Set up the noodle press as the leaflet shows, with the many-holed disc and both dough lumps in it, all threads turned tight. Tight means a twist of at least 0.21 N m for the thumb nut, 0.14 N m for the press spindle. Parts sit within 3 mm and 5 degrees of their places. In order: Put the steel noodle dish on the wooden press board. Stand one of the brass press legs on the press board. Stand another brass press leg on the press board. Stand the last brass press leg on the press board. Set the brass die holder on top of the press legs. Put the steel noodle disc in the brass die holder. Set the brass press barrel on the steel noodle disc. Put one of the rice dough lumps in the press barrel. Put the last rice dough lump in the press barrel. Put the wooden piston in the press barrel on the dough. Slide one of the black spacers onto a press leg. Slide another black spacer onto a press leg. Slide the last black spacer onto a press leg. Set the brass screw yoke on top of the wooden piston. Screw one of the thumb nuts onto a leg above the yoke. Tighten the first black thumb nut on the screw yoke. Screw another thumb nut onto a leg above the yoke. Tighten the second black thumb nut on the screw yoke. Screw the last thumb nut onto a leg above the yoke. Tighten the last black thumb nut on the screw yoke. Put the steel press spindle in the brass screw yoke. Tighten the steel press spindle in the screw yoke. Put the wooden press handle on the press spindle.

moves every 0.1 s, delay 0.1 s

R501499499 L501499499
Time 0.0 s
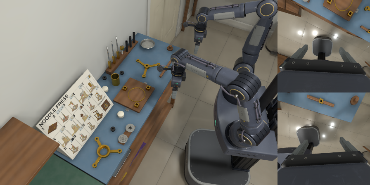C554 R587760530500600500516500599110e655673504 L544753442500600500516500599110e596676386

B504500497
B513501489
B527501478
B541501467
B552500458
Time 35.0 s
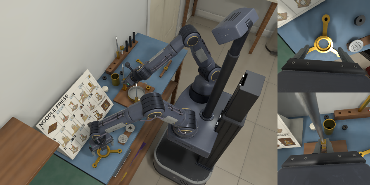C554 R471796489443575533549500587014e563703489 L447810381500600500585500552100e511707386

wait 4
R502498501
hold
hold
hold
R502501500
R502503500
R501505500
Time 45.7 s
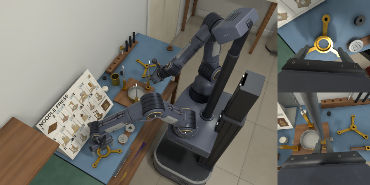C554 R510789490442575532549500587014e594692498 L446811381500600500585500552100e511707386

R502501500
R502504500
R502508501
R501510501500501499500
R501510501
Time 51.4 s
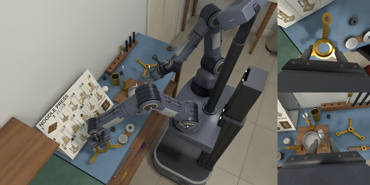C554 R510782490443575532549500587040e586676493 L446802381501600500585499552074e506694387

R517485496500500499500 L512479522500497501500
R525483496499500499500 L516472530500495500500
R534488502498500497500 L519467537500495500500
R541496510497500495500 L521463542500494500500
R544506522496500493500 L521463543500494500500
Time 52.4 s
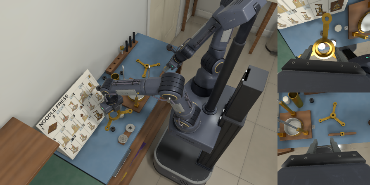C554 R542784511459588523549500587044e619677517 L465770419500600499573500568074e530680390

R514515556495500491500 L521463543501494500500
R510515557496500491500 L522463543500493500500
R508515556496499491500 L522468544500493500500
R505514556496499491500 L522474545500494500500
R505514558496500491500 L524481549500493500500
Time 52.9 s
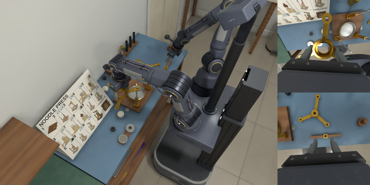C554 R547791537472595515549501587044e617677518 L475755439499600500565501576074e534678390

R505515557496500492500 L525489551500492500500
R506515556496499492500 L526495552501492500500
R508514556496499492500 L526498551501492500500
R510514555496499492500 L524501547500493500500
R513514554496500491500 L522503542500494500500
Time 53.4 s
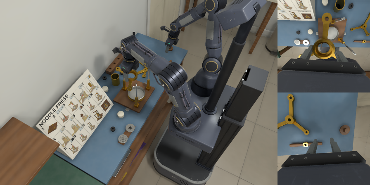C554 R550799566487599507549501587044e598681527 L487751466499600500554501584074e531678400

R515514548496500492500 L516504531500495500500
R516512542497500493500 L511502519
R514509530498500495500 L505500507501499500500
R510506519499500496500 L502499501
R505502507
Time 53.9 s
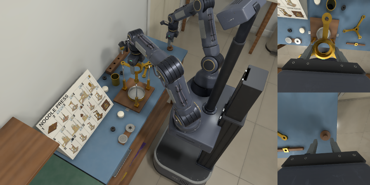C554 R557806588499600500549501587044e588691541 L493753478499600500549501587074e529679409

R502500502
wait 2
L500498499
hold
R500499498
R499499497
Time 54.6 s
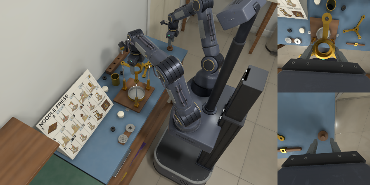C554 R558806590500600500549500587044e587692542 L493753478499600500549501587074e529679409

hold
hold
hold
L500501498
L500504498500500499500
L500507497
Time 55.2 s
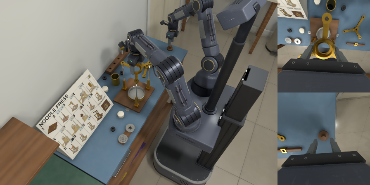C554 R558806589500600500549500587044e587692542 L493754478499600500549500587074e528679409

L500509498
L501509498
L501508499501500500500
L501506499
L501504498
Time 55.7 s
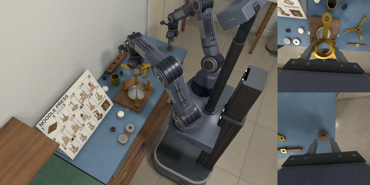C554 R558806589500600500549500587044e587692542 L493759477500600500549500587074e527679410

hold
hold
L500498499
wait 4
L501498498
hold
L500498498
hold
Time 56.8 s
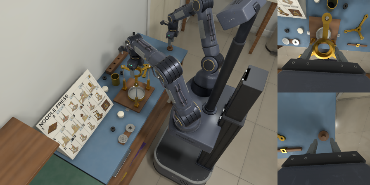C554 R558806589500600500549500587044e587692542 L493760477500600500549499587074e527679410

hold
L501506499
L501515499
L501528498
L500537498
L501544498
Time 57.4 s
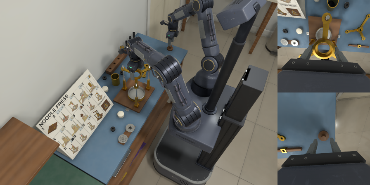C554 R558806589500600500549500587044e587692542 L493766477500600501549499587074e526680411

L501544499
L501539499
L501532499
L501519499
L500508499
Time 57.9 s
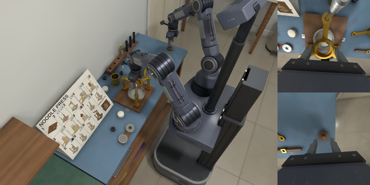C554 R558806589500600500549500587044e587692542 L493788477501600500549500587074e520683419

L500502498
hold
hold
L501501499500500500521
hold
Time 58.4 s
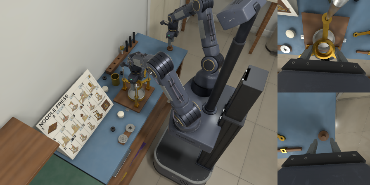C554 R558806589500600500549500587044e587692542 L493790477500600500549500587074e520684420

hold
hold
hold
hold
hold
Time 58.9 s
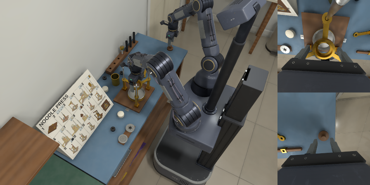C554 R558806589500600500549500587044e587692542 L493790477500600500549500587095e520684420

hold
L500494499
L499489498500499500478
L496481495
L492476490500497500500
L485475481500495500500
L479480471500493500500
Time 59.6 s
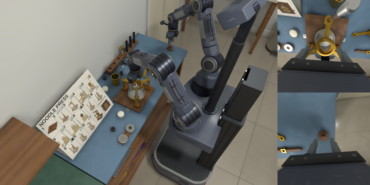C554 R558806589500600500549500587044e587692542 L491784475500600500547500588086e522682417

L476490462500491500500
L476500456500490500500
L479510452500490500500
L483515452500491500500
L487520451500491500500
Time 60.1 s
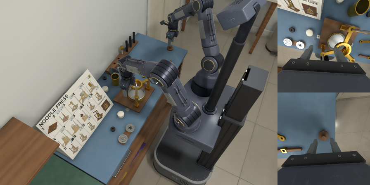C554 R558806589500600500549500587044e587692542 L480780457501600500533499594073e523681405

L490523451500491500500
L493524452499492500500
R501499499 L495524451499492501500
L496524451500492501500
L498524451500491500500
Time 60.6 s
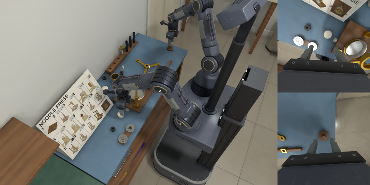C554 R558806589500600500549500587044e587692542 L474792432500600500518500598073e522682398

L499524451500491500500
L500524452500492500500
L500522456500493500500
L501519461499493500500
L501513472499495501500
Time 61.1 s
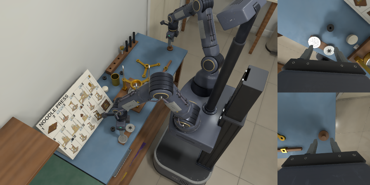C554 R558806589500600500549500587044e587692542 L473805407501600501504499600073e519684393

L501508482500497501500
L501504491
hold
hold
hold
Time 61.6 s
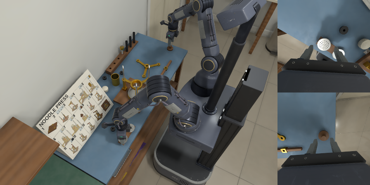C554 R558806589500600500549500587044e587692542 L473809399500600500499500600073e517685391

L501499499
L501500499
L500504499
L500509500
L499514500
L500516500
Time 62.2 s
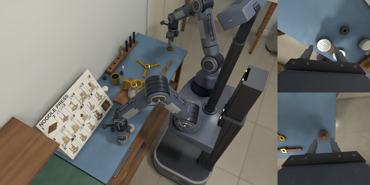C554 R558806589500600500549500587044e587692542 L473811399500600500499500600073e515686391

L500513500
L501507499
L500503499
hold
hold
